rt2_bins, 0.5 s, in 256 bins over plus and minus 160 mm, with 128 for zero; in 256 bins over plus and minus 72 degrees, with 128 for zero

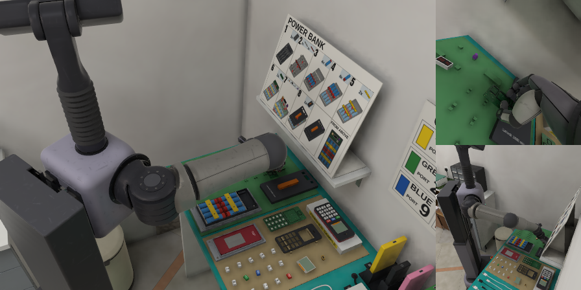R 605 -149 44, 10 14 -99, 85 -53 1, 6, tips 15 26 90, 15 51 91, 6 38 52, -8 36 47. Base. Camera -285 -596 1052, 59 45 -67, 61 -79 0

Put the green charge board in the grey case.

0 46 129 125 128 128 132 255 128 128 128 128 128 128 128 128 128 128 128 128 128 128 128
